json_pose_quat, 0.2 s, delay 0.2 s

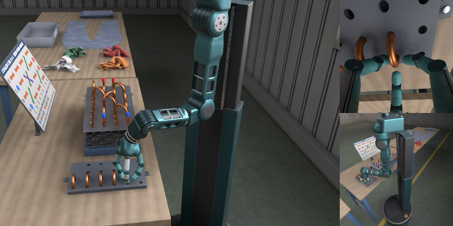R 369 -182 43, 24 7 -97, 12 99 10, 30, tips 0 -24 153, 20 12 152, -20 11 152. Base. Camera 1291 360 869, -82 -34 -46, -40 92 3
{"arm": {"position": [0.369, -0.182, 0.043], "rotation": [0.120, 0.064, 0.990, 0.042], "gripper": 0.030, "thumb": [0.000, -0.024, 0.153], "index": [0.020, 0.012, 0.152], "middle": [-0.020, 0.011, 0.152]}, "base": [0.000, 0.000, 0.000]}

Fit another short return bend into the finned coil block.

{"arm": {"position": [0.369, -0.183, 0.038], "rotation": [0.119, 0.064, 0.990, 0.042], "gripper": 0.024, "thumb": [0.000, -0.019, 0.153], "index": [0.017, 0.010, 0.152], "middle": [-0.017, 0.010, 0.152]}}
